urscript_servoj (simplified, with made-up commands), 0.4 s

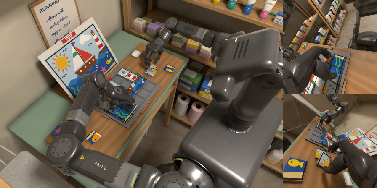R joints 58 53 -60 52 130 -83 -97, 498 -354 68, 4 33 -94, 11 94 33, 59, tips 15 9 125, 24 84 126, 6 84 125, -10 40 66, -21 39 59. L joints 77 17 -86 78 108 -74 -71, 425 -17 78, 5 6 -100, 60 80 7, 60, tips 15 -9 125, 24 -83 125, 6 -84 125, -10 -41 66, -21 -39 60. Torso joints 346. Base. Camera 17 349 911, 37 -47 -80, -78 -63 1
right: servoj([1.0194, 0.9229, -1.0502, 0.9094, 2.2684, -1.4533, -1.6844])
right: rq_move(98)
right: set_thumb([0.015, 0.009, 0.125])
right: set_index([0.024, 0.084, 0.126])
right: set_middle([0.006, 0.084, 0.125])
right: set_ring([-0.010, 0.040, 0.066])
right: set_little([-0.021, 0.039, 0.059])
left: servoj([1.3415, 0.3048, -1.5069, 1.3642, 1.8866, -1.2971, -1.2445])
left: rq_move(97)
left: set_thumb([0.015, -0.009, 0.125])
left: set_index([0.024, -0.083, 0.125])
left: set_middle([0.006, -0.084, 0.125])
left: set_ring([-0.010, -0.041, 0.066])
left: set_little([-0.021, -0.039, 0.060])
set_torso([0.346])
set_base([0.000, 0.000, 0.0000])

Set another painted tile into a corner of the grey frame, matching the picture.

right: servoj([1.0172, 0.9037, -1.1065, 0.8848, 2.2695, -1.4164, -1.7185])
right: rq_move(124)
right: set_thumb([0.015, 0.015, 0.125])
right: set_index([0.024, 0.080, 0.126])
right: set_middle([0.006, 0.079, 0.125])
left: servoj([1.3328, 0.3968, -1.4866, 1.4217, 1.9246, -1.4066, -1.4087])
left: rq_move(96)
left: set_index([0.024, -0.084, 0.125])
left: set_little([-0.022, -0.039, 0.059])
set_base([0.000, 0.000, -0.0002])
